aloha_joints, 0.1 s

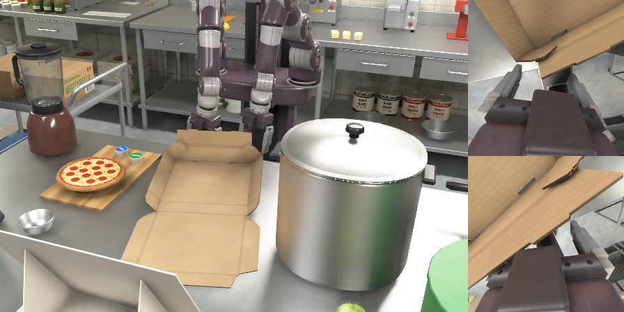R joints -21 51 -10 114 -14 34 44, 414 -86 900, -9 -18 -98, -18 -97 19, 94. L joints -13 39 -5 133 35 7 -43, 390 96 913, 11 -10 -99, -37 -93 5, 94. Torso joints 731. Base. Camera 1943 566 1681, -84 -29 -45, -33 94 1
[-0.228, 0.680, -0.092, 2.320, 0.610, 0.129, -0.750, 0.99, -0.367, 0.885, -0.166, 1.989, -0.243, 0.595, 0.764, 1.00, 0.731, 0.000, 0.000, 0.000]

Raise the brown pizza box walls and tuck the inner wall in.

[-0.226, 0.681, -0.093, 2.319, 0.605, 0.131, -0.746, 1.00, -0.385, 0.935, -0.175, 1.915, -0.243, 0.717, 0.655, 1.00, 0.730, 0.000, 0.000, 0.000]
